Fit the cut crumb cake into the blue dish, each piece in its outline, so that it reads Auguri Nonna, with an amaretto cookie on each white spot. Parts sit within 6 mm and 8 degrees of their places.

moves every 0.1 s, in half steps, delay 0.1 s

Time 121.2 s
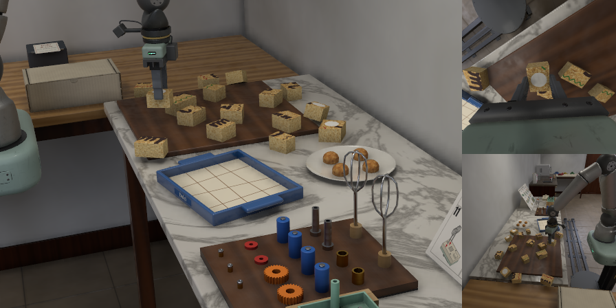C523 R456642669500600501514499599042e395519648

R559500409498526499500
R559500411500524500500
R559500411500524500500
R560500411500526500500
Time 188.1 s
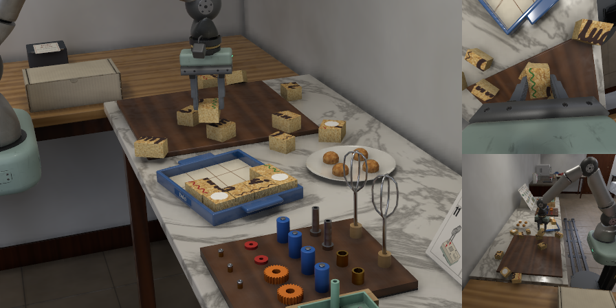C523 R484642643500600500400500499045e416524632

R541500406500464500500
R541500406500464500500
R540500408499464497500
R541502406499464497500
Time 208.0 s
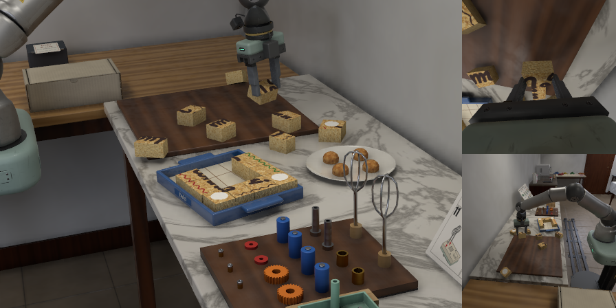C523 R515642670508600498580494560054e426552670

R465500408494558513500
R465500408491560514500
R465500408491560514500
R465500408490558511500
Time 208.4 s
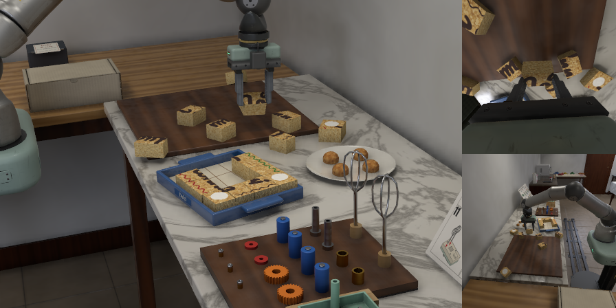C523 R509642651498600494597504524054e427551668

R464500405487558509500
R465500408484556510500e516518499
R465498408484556510500e519522498
R465498408482558509500
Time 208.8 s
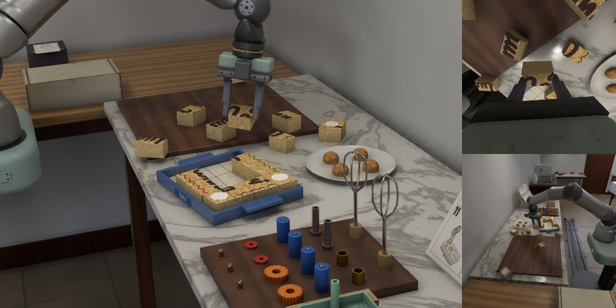C523 R500642628484598488596512474054e430553667

R465498408480558508500
R465498408477556507500
R465498408476554504500
R465502408476552504500
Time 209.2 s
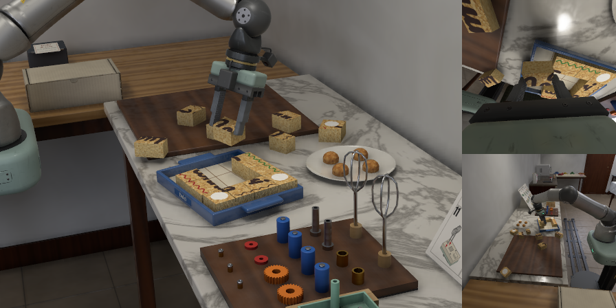C523 R492642607472594482574509433054e435558664

R466504408478548505500
R472510424485532504500
R481514447493514501500e519522487
R491510473e509514495
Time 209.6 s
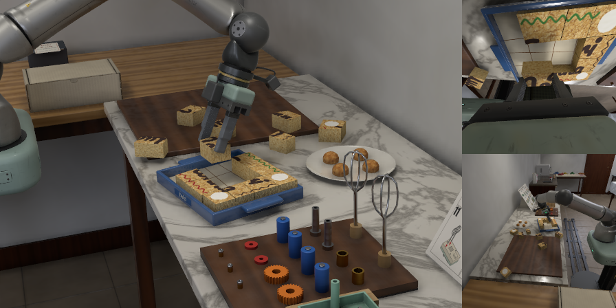C523 R485644589464591480550501414054e441564660

Re503504499
hold
R500500500
R500502500
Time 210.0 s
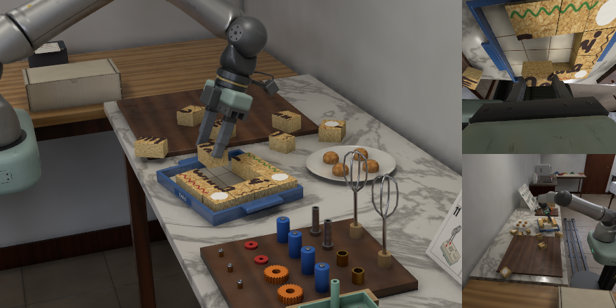C523 R484644587464591479550500413054e443566659

R500506500
R500514500
R500520500
R500522500498500499500
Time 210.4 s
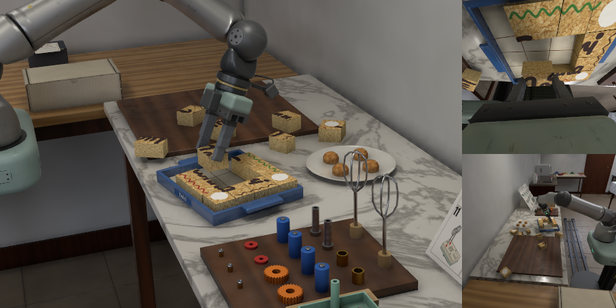C523 R484647587464591479550500414054e443567659

R500520500
R497518501
R498520499
R498520499
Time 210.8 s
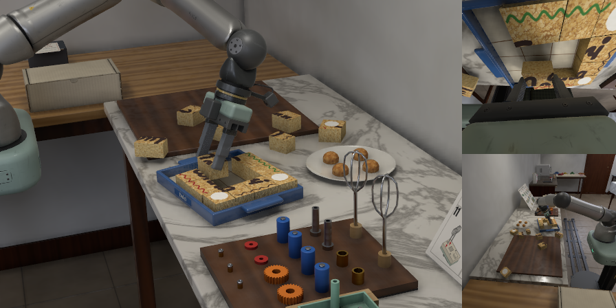C523 R484651587464591478550499413054e444569660

R499518497
R498516499
R500512500
R500508500
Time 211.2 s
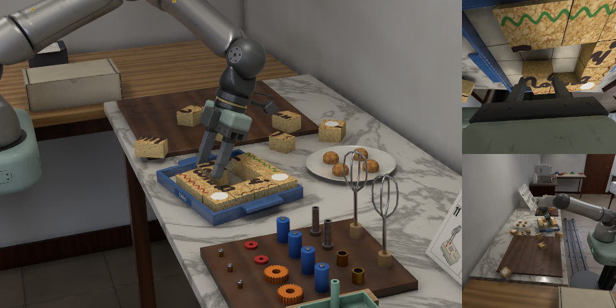C523 R484655587464591478550499414054e445571660

hold
R498502499
hold
R500500500500500500508
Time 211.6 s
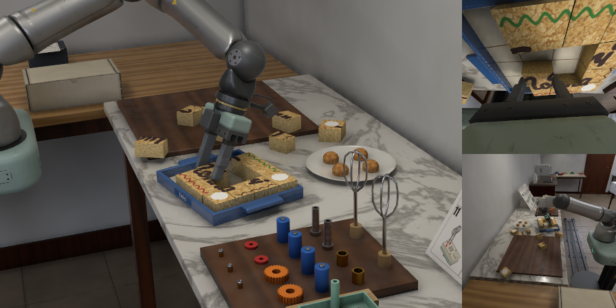C523 R483656587464591478550499414054e445571660

hold
hold
hold
R501476503
R505454509502498501500
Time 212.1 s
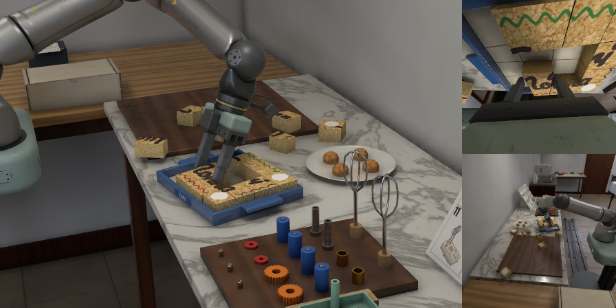C523 R483656587464591478550499414062e445571660

R521456535509484500500
R539468561516468499500
R545480573522456500500
R545490573525450499500
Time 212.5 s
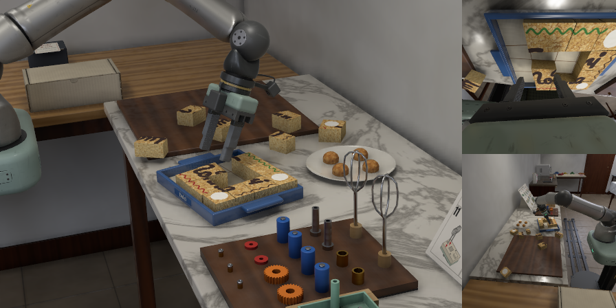C523 R488647594467592480561504421062e441565661

R545496573523446498500e485480504
R546498575522446495500
R547500573520446494500
R548498572520446494487
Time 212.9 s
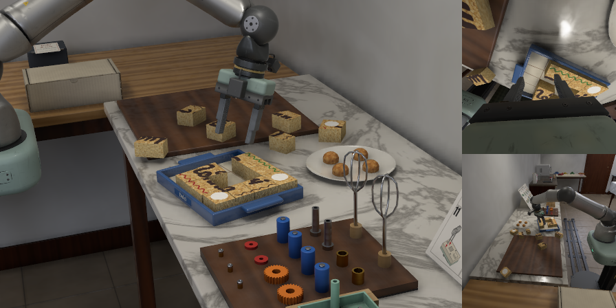C523 R498646611476596485587515453062e438560661

R547498574519446493500
R547498574517446493500
R545498573515446492500
R545500573515444492500
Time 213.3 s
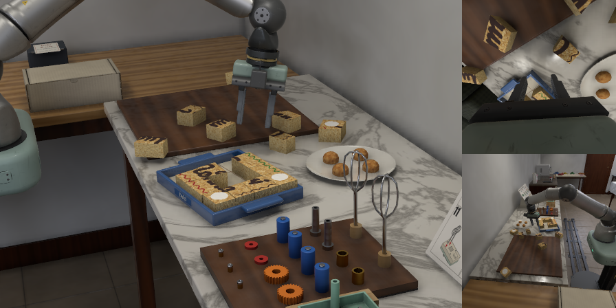C523 R509645627486599491599514495049e437557660

R548498572513444491500e504506500
R547498574511444490500
R546502575511446490500
R545504573510450489500
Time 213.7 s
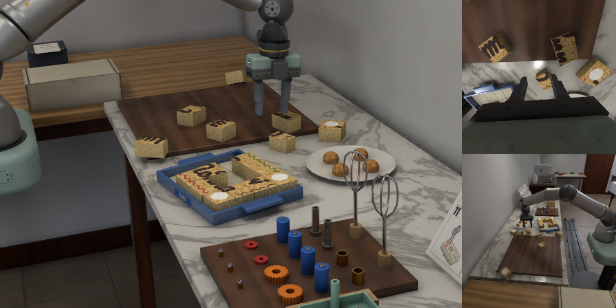C523 R518645641494600495594507533049e437557660

R538508560505468494500
R528512544502488496500
R516510523
hold
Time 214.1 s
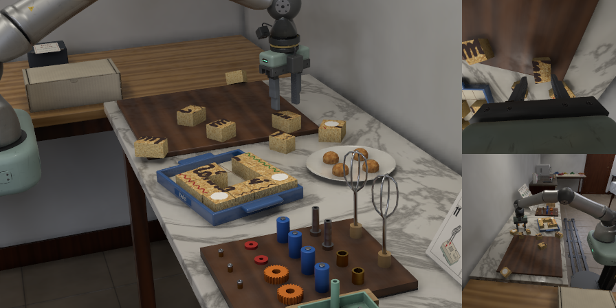C523 R527646656501600500580500560049e440562660

hold
hold
R500516500
R500530500501500503500
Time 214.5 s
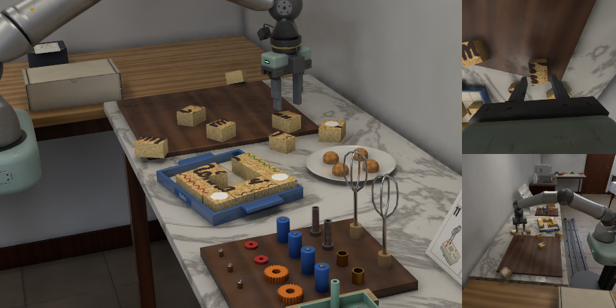C523 R528647657501600500580499560049e440563660

R500530500
R500522500
R500510500
hold
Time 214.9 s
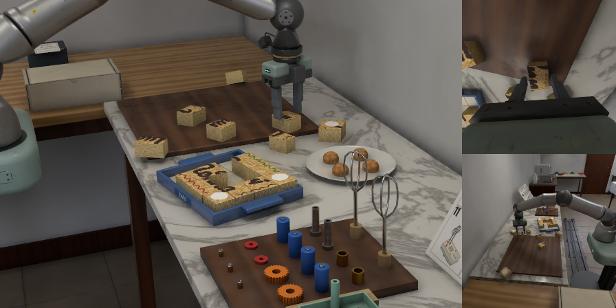C523 R528652658500600500580500560049e442566660

R500500500
R500500500500500500490
hold
hold
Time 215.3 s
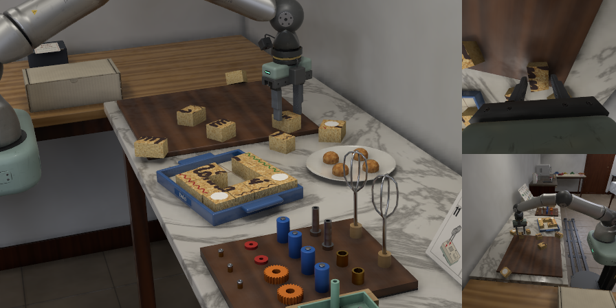C523 R528653658500600500580500560049e442566660

hold
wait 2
R499474497
R496450489
R482444458499502502500
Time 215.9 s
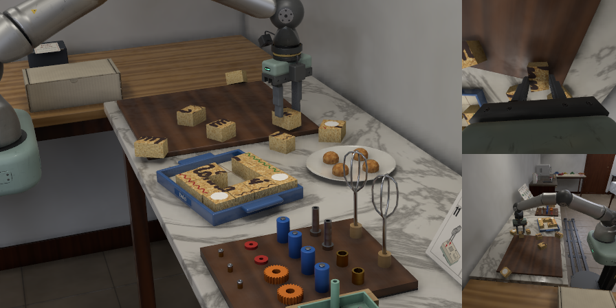C523 R528649657500600500580500560040e442565660

R468454427498504504500e482456487
R464468409497506505500e484460483
R459484405497508505500
R459496400497508505500
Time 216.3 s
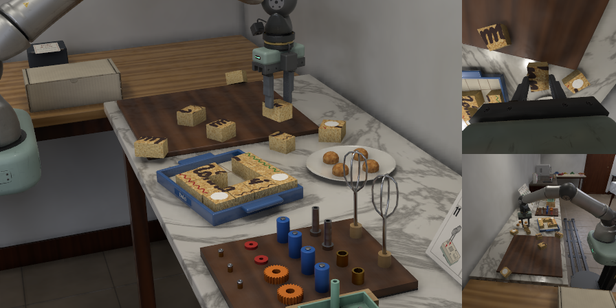C523 R521641641497600499582503557040e438556657

R459498400497506505500
R459500400496506505500
R457498400496506505500
R458498402497506507500
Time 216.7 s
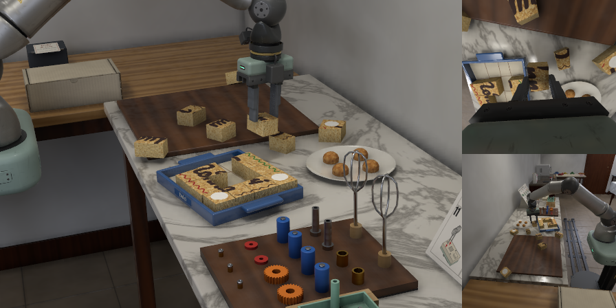C523 R511641619494600497585507553040e437549650

R459498400497508507500
R459498400496508505500e506492469
R459500400496506505500e508496470
R460502403497506505500
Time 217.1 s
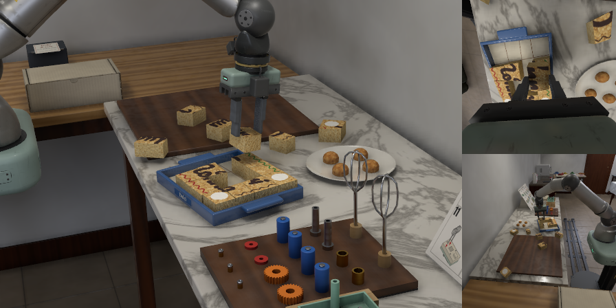C523 R502640597489599495587512548040e437546642

R462504404497506505500
R468510423
R479514448
R488508474
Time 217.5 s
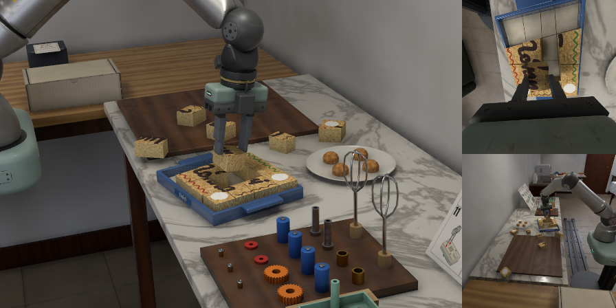C523 R495642578486599494588515545040e439545634

R497502492
R500500500
hold
R500500500
R498506499
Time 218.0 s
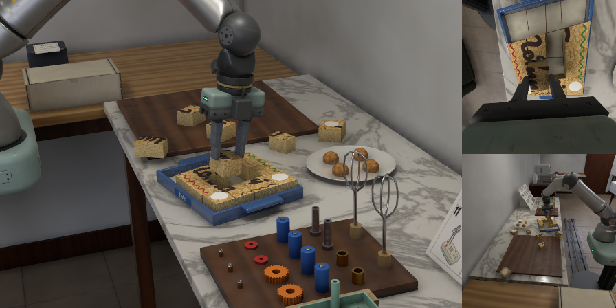C523 R494643576486599494588515545040e440545632

R496514498498502499500
R498520499
R500522500500500500500
R498520499
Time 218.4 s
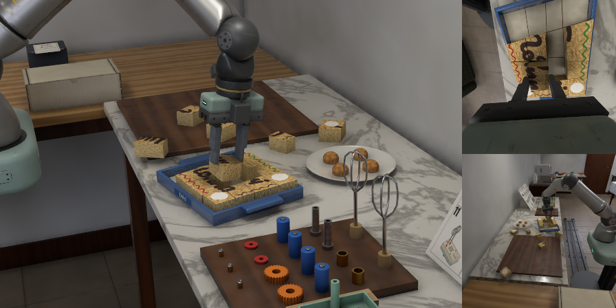C523 R493645575487599493588515544040e441546632

R498518499
R498520499
R498520499
R498518499
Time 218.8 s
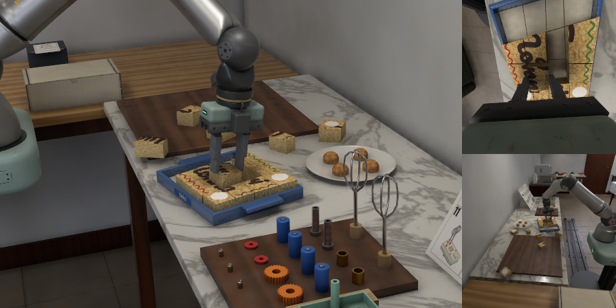C523 R493650575486599493588515544040e442548632

R498516499
R498512499
R500508500
hold
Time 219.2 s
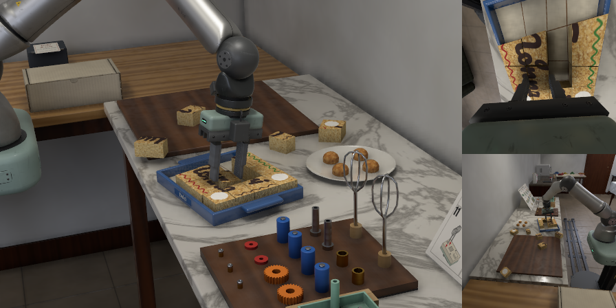C523 R493654575486599494588515544040e443549631

R501502498
hold
R500500500500500500508
hold
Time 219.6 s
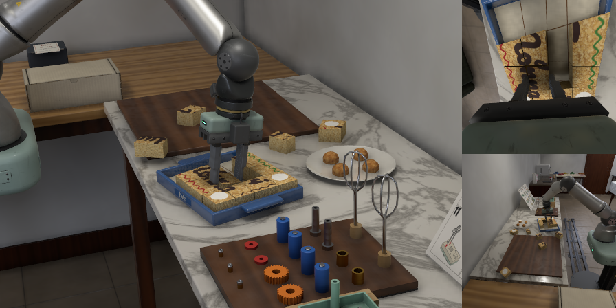C523 R493654575487599493588515544040e444550631

hold
hold
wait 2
R503480508
R503462521e484484519
